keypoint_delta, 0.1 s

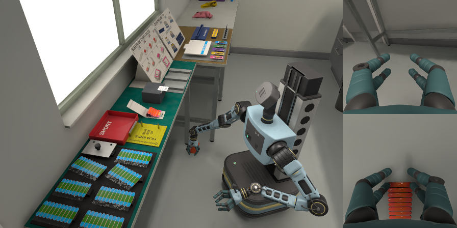R 129 1656 1630, -6 98 -19, -96 0 30, 31, tips 19 -24 130, 19 23 130, -19 30 131, -19 -30 131. L 219 1296 880, -94 30 -17, -12 17 98, 40, tips 19 28 131, 19 -28 131, -19 -28 131, -19 28 131. Base. Camera 1675, -2 60 80, 100 3 0

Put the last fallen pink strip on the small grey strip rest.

R501502500505501497495501500t500498500i500504501m500489499r500511500 L500500500t500501500i500500500m500500500r500500500 B500500500
